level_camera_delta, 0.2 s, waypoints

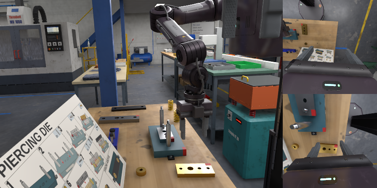R 169 331 693, 0 100 0, 99 0 15, 67. L 153 -6 331, 0 100 0, 2 1 -100, 110. Base. Camera 431, -1 25 97, 100 4 0

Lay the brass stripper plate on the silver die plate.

R498493483500470500509 L500500500 B500500500
